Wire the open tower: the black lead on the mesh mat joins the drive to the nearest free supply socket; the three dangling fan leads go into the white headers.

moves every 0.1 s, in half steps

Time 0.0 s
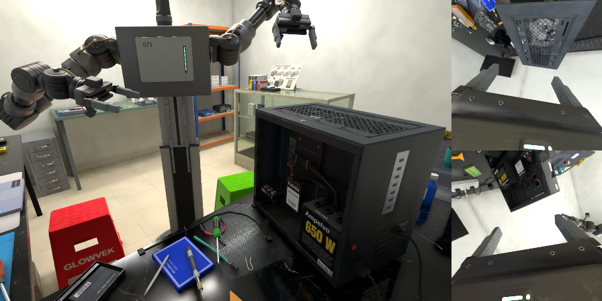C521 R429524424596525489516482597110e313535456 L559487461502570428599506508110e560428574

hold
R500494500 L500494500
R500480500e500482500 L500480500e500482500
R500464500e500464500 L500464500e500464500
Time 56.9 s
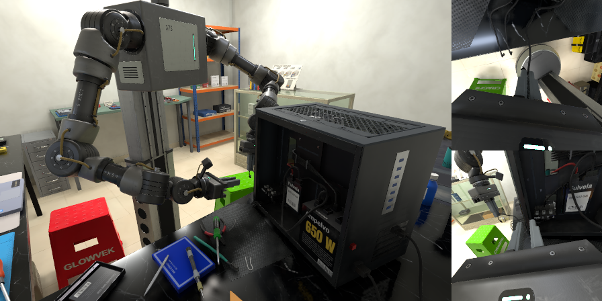C521 R507595435579520559560498420014e395558399 L525612490486597480406481472002e556524557

R466530635496484506500 L491486514489518514500
R480532631496484506500 L493486514491516514500
R496534630496484506500 L493486512491516516500
R519536623496484506500 L493486512489516516500
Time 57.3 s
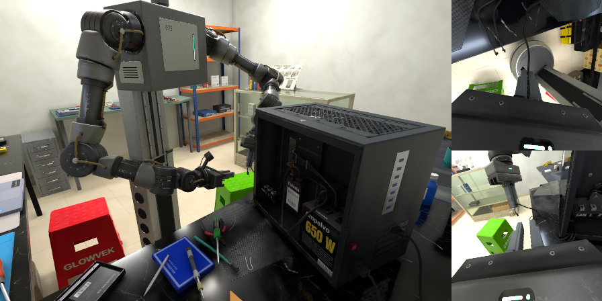C521 R504602462571525566569498427014e395562410 L523609493474594476406470485002e557521564

R535536618496484506500 L493488514489516514500
R547534610496484506500 L493490512493512512500
R552532600496484506500 L496494508496508508500
R543524578496486506500 L498496504
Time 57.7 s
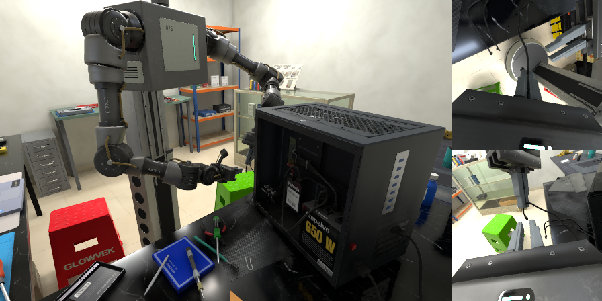C521 R512608483563528572576499435014e411567421 L522607495466591474407464494002e557520568

R528518549498492504500
R513508525498496502500
hold
R500498500
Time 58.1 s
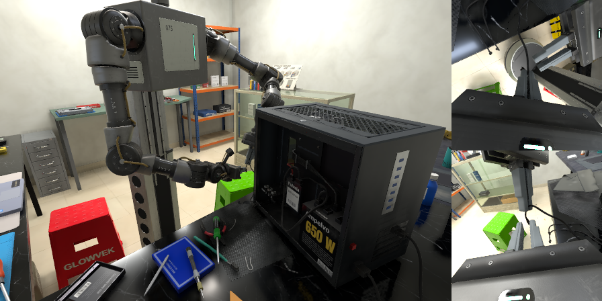C521 R516611490559530574578499438014e418568424 L522607495466590474407463494002e557520569

hold
hold
R506504506492498498500
R513506515482494493500
R521506525476494491500
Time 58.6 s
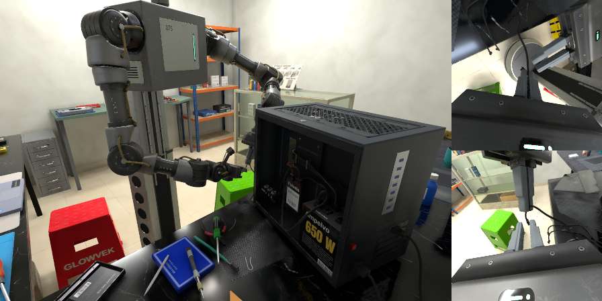C521 R517611490559533574579496439014e420568424 L522607495466590474407463494002e557520569

R523508531476494491500
R519506527484496495500 L500500500
R513502519
R506502506
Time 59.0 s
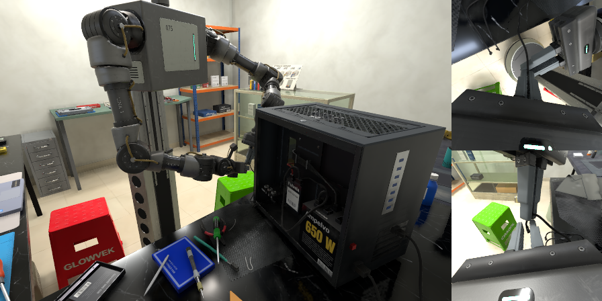C521 R521613496558539571581484443014e424568427 L522607495466590474407463494002e557520568

hold
hold
R500500500500500500486
hold
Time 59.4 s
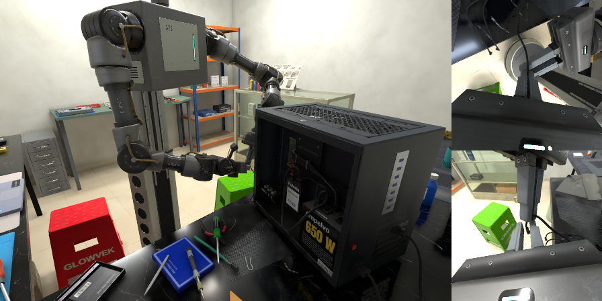C521 R522613496558540571581484443014e424568428 L522607495466590474407463494002e557520568

hold
hold
hold
hold
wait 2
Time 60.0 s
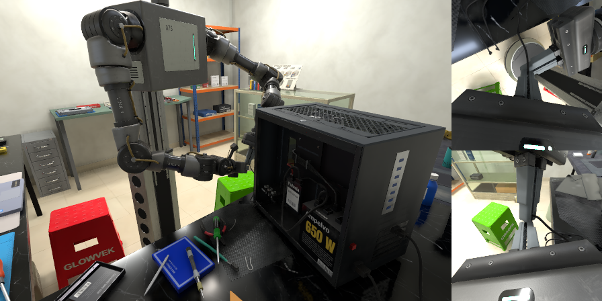C521 R522613496558540571581484443004e425568428 L522607495466590474407463494002e557520568

L500500498500500500510
L500500498500500500507
hold
hold
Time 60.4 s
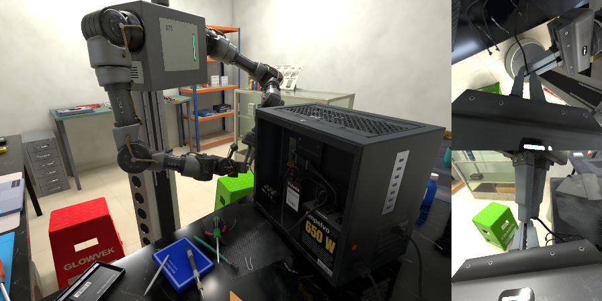C521 R522613496558540571581484443004e424568428 L522607495466590474407463494012e557520568

L500492506
L501478514e509480512
R492496492502502500500 L505468520
R481494477502506500500e464504496 L505464522
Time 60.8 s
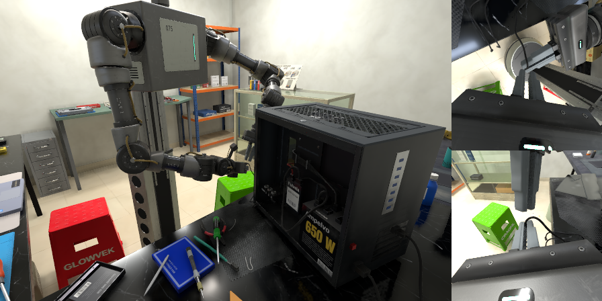C521 R521612496558539571581485443004e424568427 L522604498466590474407463494009e559517571

R464488452504514500500 L503472516502500500509
R447482428506520500500 L504488506502498498500
R436478407510526500500 L504502498504492496500
R432476399510528500500 L508510496506484492500
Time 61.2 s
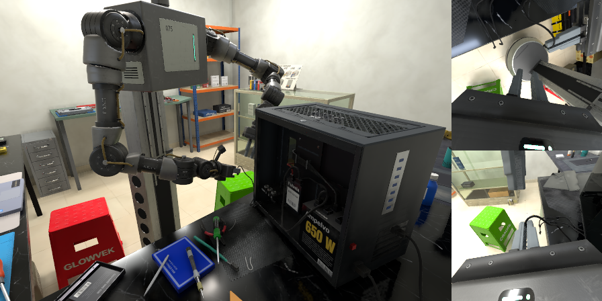C521 R510609479568537563571489430004e406567423 L524601499468592475407465490018e559515573

R445476391510528500500 L514516495511478488500
R465474386510528500500 L520520495513472487500
R495476382510526500500 L524524493513468485500
R527480383510524500500 L526528493515468483500
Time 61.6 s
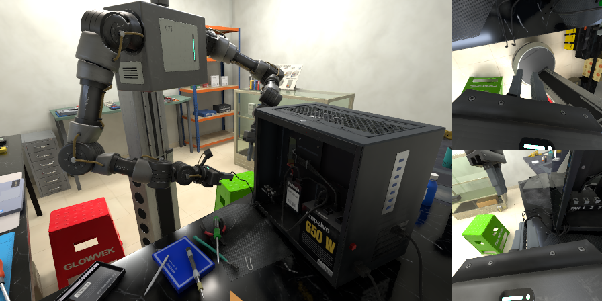C521 R504603456579534552556494418004e390563415 L528605498483596478408476468018e559517569

R553482386508522500500 L526536491515468483500
R569484391506520500500 L530544489515466483500
R577486397504518500500 L531554487515468483500
R578486403506516500500 L531562485513474485500
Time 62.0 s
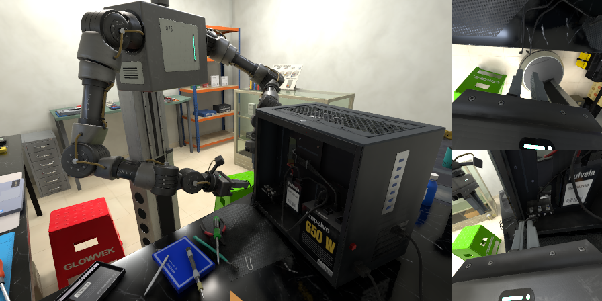C521 R519600434585531542544498410004e397562408 L534615496499599486416491446018e557522560

R573488427504512502500 L527562485511478488500e484528455
R564492463502508502500 L522552489506484490500
R548496492 L516538491504488492500
R532498507 L510526496502492496500
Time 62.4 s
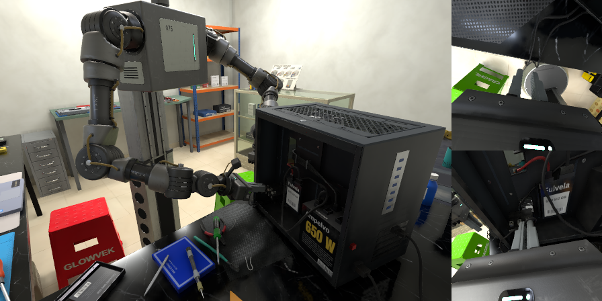C521 R531599427587531538540500408004e409563406 L538625493506600492423499437018e554528552

R516500507500502500500 L506512498502496498500
R508498504
hold
hold
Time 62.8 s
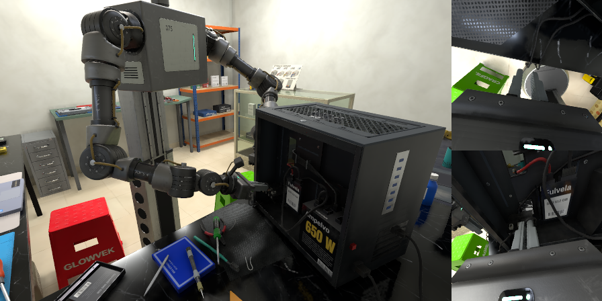C521 R532599427587531537539501408004e411563407 L539626493506600492423500436018e553529551

hold
L500500500
hold
hold
R502502500494500502500 L500506500
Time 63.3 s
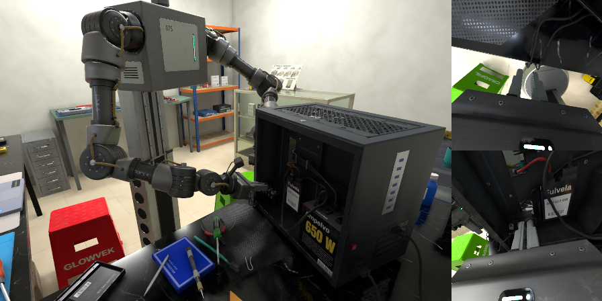C521 R532599427587532537539500408004e411563407 L539626493506600492423500436018e553529551

R504502502488500503500 L500514498
R508502506480500507500 L498524498
R512504511474498509500 L498530498498500498500
R518506511470498509500 L500534498
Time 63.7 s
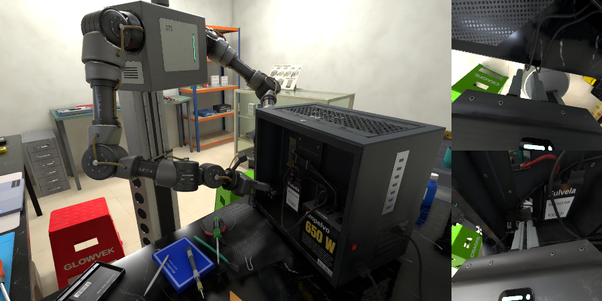C521 R534600429585541532540488409004e412563407 L539632493507599492423500436018e551531550

R524504511472500509500 L502534496
R527504513482500507500 L500528496
R527502513 L498518498
R522500509 L500508500
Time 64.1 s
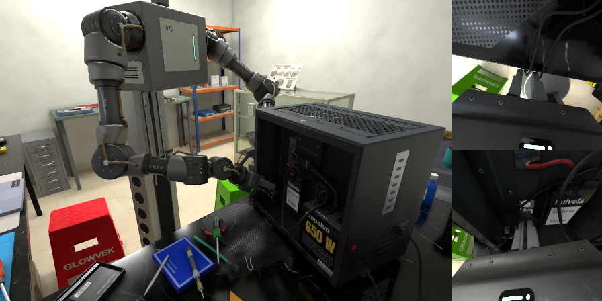C521 R540601431583548528541480411004e418564408 L539637492507599492423500436018e549534549

R516500507
R508502504
R502504502
R500506500
